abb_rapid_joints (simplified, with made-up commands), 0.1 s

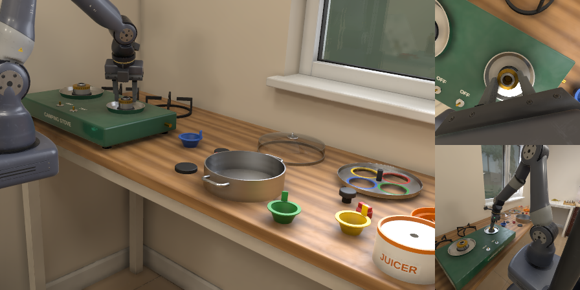R joints 2 22 108 20 42 -67, 449 41 960, 18 23 -96, 78 -62 0, 44. Torso joints 508. Base. Camera -388 -1279 1350, 65 69 -33, 74 -67 5
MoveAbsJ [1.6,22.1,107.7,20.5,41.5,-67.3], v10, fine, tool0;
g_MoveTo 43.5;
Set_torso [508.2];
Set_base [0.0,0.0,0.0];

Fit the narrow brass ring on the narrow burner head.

MoveAbsJ [1.5,22.2,107.6,20.4,41.5,-67.2], v10, fine, tool0;
g_MoveTo 57.5;
